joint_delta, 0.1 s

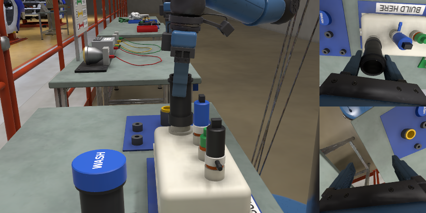R joints -34 18 94 0 -112 34, 459 39 254, 0 0 -100, 0 100 0, 94. L joints 52 8 99 4 -104 -43, 348 536 208, 9 1 -100, -14 99 0, 55. Torso joints 845. Base. Camera 219 1256 400, 22 -92 -31, -97 -23 -2

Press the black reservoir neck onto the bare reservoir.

L500499494500508500490 B500500500
